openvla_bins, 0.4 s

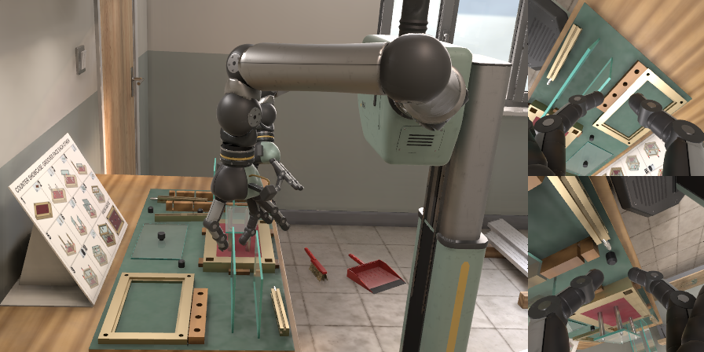R 5 46 1674, 3 99 -11, 96 -6 -27, 25, tips 0 -22 145, 23 100 131, 0 20 146, -23 99 133. L -55 114 1027, -5 94 32, -79 16 -60, 26, tips 0 23 145, 23 -102 129, 0 -21 146, -23 -99 132. Base. Camera 656, 5 -95 -32

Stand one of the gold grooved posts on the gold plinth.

128 127 134 134 112 132 51 128 128 128 128 128 128 128 128 128 128 128 128 128 128 128 128 128 128 52 128 128 128 128 128 128 128 128 128 128 128 128 128 128 128
